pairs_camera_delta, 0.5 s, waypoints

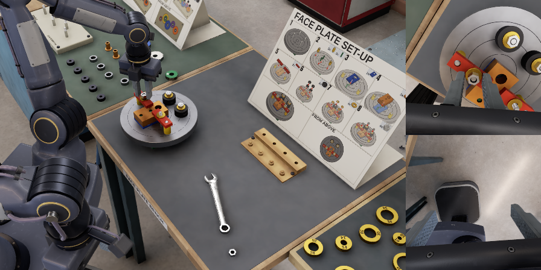R -190 232 814, 1 71 70, -35 66 -66, 110. L -175 -124 1443, 1 71 71, 93 25 -26, 26. Base. Camera 1046, -1 -71 -70

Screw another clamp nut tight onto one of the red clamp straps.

R: position x=+0 y=+0 z=+0 | L: position x=+1 y=+0 z=+0 rotation rx=-0.8 ry=-45.3 rz=-45.3 | base forward=+0 left=+0 turn_left=+0.0
